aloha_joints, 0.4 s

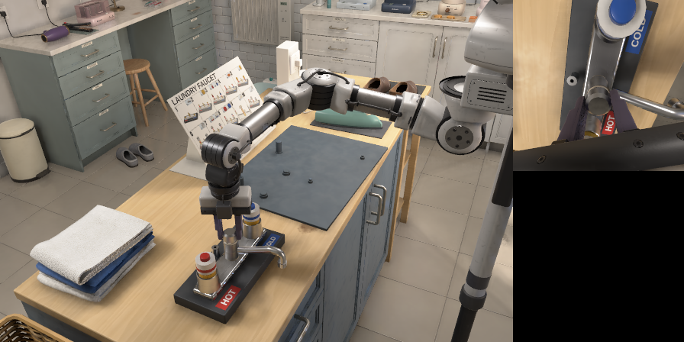R joints -7 101 -95 81 -78 88 150, 638 433 124, 0 -1 -100, -88 -47 0, 33. Torso joints 669. Base. Camera 106 1108 838, 46 -70 -54, -85 -52 -5
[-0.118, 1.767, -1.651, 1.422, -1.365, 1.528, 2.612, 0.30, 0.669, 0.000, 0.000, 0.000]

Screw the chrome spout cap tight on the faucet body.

[-0.117, 1.766, -1.651, 1.423, -1.366, 1.526, 2.612, 0.39, 0.669, 0.000, 0.000, 0.000]
